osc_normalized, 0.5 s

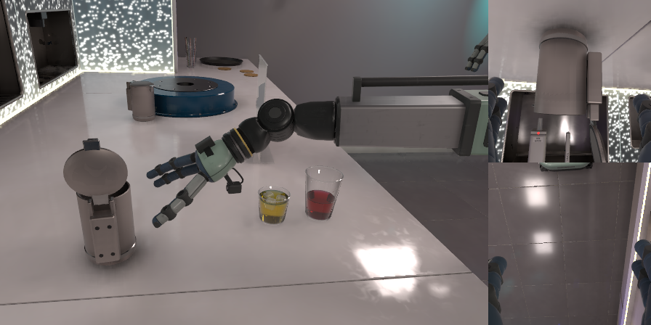R 568 17 304, 0 0 -100, 0 100 0, 126, tips 0 -75 146, 12 74 147, -12 74 147. L 215 924 116, -10 84 -53, -99 -12 0, 126, tips 0 75 145, 12 -74 147, -12 -74 147. Camera -341 867 427, 90 -15 -40, -14 -99 5

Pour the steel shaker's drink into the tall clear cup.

[0.000, -0.002, 0.000, 0.000, 0.000, 0.000, -1.00, 0.000, 0.000, 0.000, 0.000, 0.000, 0.000, 0.000, 0.000, 0.000, 0.023, -0.189, 0.143, 0.000, 0.000, 0.000, -1.00, 0.000, 0.000, 0.000, 0.000, 0.000, 0.000, 0.000, 0.000, 0.000]
